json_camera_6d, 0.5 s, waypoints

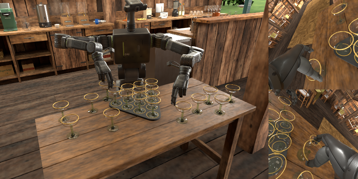R -162 -34 1160, 2 90 43, 52 36 -78, 78, tips 15 2 124, 24 94 125, 6 94 126, -10 41 56, -22 42 51. L 243 51 1124, 2 90 43, 49 -38 78, 96, tips 15 13 123, 23 -102 126, 6 -106 126, -10 -41 66, -21 -39 59. Base. Camera 1423, -2 -90 -43
{"right": {"position": [-0.162, -0.034, 1.160], "rotation": [0.855, -0.235, 0.462, 0.518, 0.358, -0.777], "gripper": 0.078, "thumb": [0.015, 0.002, 0.124], "index": [0.024, 0.094, 0.125], "middle": [0.006, 0.094, 0.126], "ring": [-0.010, 0.041, 0.056], "little": [-0.022, 0.042, 0.051]}, "left": {"position": [0.243, 0.051, 1.124], "rotation": [-0.874, -0.194, 0.446, 0.486, -0.385, 0.785], "gripper": 0.096, "thumb": [0.015, 0.013, 0.123], "index": [0.023, -0.102, 0.126], "middle": [0.006, -0.106, 0.126], "ring": [-0.010, -0.041, 0.066], "little": [-0.021, -0.039, 0.059]}, "base": [0.000, 0.000, 0.000]}

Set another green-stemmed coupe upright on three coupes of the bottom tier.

{"right": {"position": [-0.084, -0.106, 1.208], "rotation": [0.708, -0.315, 0.632, 0.706, 0.300, -0.641], "gripper": 0.062, "thumb": [0.018, 0.037, 0.121], "index": [0.022, 0.072, 0.125], "middle": [0.006, 0.079, 0.124], "ring": [-0.010, 0.043, 0.056], "little": [-0.022, 0.042, 0.051]}, "left": {"position": [0.283, 0.068, 1.119], "rotation": [-0.945, -0.127, 0.302, 0.327, -0.413, 0.850], "gripper": 0.096, "thumb": [0.015, 0.013, 0.123], "index": [0.023, -0.106, 0.124], "middle": [0.006, -0.106, 0.126], "ring": [-0.010, -0.041, 0.066], "little": [-0.021, -0.039, 0.059]}, "base": [0.000, 0.000, 0.000]}
